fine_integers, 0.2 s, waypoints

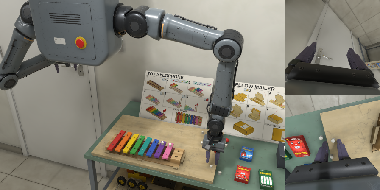R 99 -563 64, 0 0 -100, 0 100 0, 30. L 347 365 313, 39 27 -88, -57 82 0, 94. Base. Camera -972 -651 944, 83 33 -46, 36 -93 -3
9884,-56315,6350,6,-31412,16,2960,34744,36475,31276,-7893,25407,2061,9400,0,0,0

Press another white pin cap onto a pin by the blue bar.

9997,-56069,3402,-25,-31427,61,2960,34756,36497,31306,-7892,25405,2059,9400,-4,12,0
